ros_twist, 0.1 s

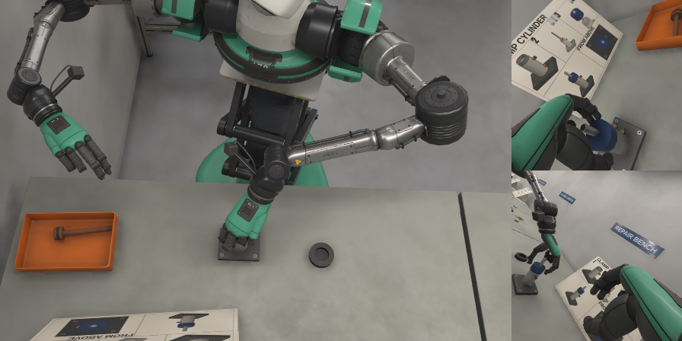R 525 -230 245, 29 50 -82, 38 72 57, 34, tips 15 22 124, 24 71 125, 6 71 126, -10 40 66, -22 39 59. L 516 73 106, -2 -3 -100, -95 31 1, 56, tips 15 -11 124, 23 -82 125, 6 -82 125, -10 -40 66, -21 -40 59. Base. Camera 881 222 1163, -44 -13 -89, -31 95 1

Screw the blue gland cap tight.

right_twist: {linear: {x: 0.000, y: 0.000, z: 0.000}, angular: {x: 0.00, y: 0.00, z: 0.00}}
right_gripper: {position: 0.035}
right_thumb: {thumb_x: 0.000, thumb_y: 0.000, thumb_z: 0.000}
right_index: {index_x: 0.000, index_y: 0.000, index_z: 0.000}
right_middle: {middle_x: 0.000, middle_y: 0.000, middle_z: 0.000}
right_ring: {ring_x: 0.000, ring_y: 0.000, ring_z: 0.000}
right_little: {little_x: 0.000, little_y: 0.000, little_z: 0.000}
left_twist: {linear: {x: -0.001, y: 0.005, z: 0.001}, angular: {x: -0.03, y: 0.02, z: 1.89}}
left_gripper: {position: 0.056}
left_thumb: {thumb_x: 0.000, thumb_y: 0.000, thumb_z: 0.000}
left_index: {index_x: 0.000, index_y: 0.000, index_z: 0.000}
left_middle: {middle_x: 0.000, middle_y: 0.000, middle_z: 0.000}
left_ring: {ring_x: 0.000, ring_y: 0.000, ring_z: 0.000}
left_little: {little_x: 0.000, little_y: 0.000, little_z: 0.000}
cmd_vel: {linear: {x: 0.000, y: 0.000}, angular: {z: 0.00}}
